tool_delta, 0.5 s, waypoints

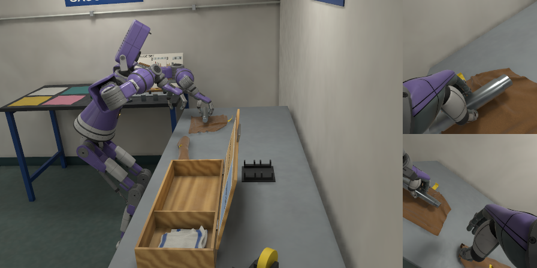R -169 584 1898, -1 100 0, 100 1 -10, 39, tips 15 19 124, 21 74 125, 4 74 125, -12 75 122. L -21 712 2124, -1 100 -7, -100 0 7, 26, tips 15 -27 124, 22 -68 125, 4 -67 125, -12 -67 122. Base. Camera 1628, -2 37 93, 100 6 0

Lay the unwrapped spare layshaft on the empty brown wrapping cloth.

R501499500502500500500t500499499i500500500m500500500r500500500 L507500522501501499485t501470489i499516495m500509496r500505499 B500500500
